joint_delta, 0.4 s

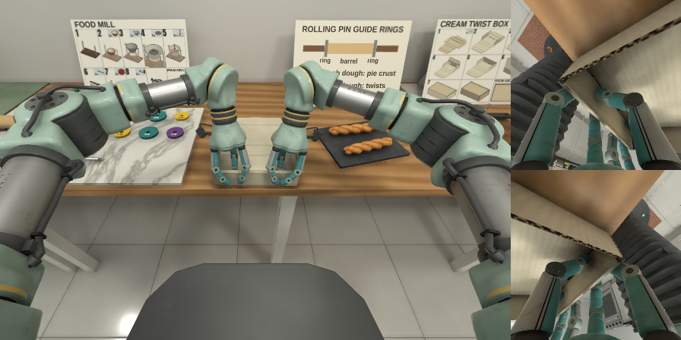R joints 88 23 -85 82 -110 116 21, 497 -67 32, -33 16 -93, -94 -5 33, 10, tips 0 -18 150, 6 7 146, -10 7 147. L joints 92 19 -91 79 -107 114 21, 504 55 33, -32 -11 -94, 95 -5 -32, 16, tips 0 9 145, 17 -12 149, -15 -12 149. Torso joints 247. Base. Head 0 46. Camera 126 0 464, 68 0 -73, 0 -100 0

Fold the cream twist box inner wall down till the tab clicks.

R500499499498500501499519t500490498i515506500m488506500 L500499499498501501497485t500489494i497507498m503507498 B500500500 E500500
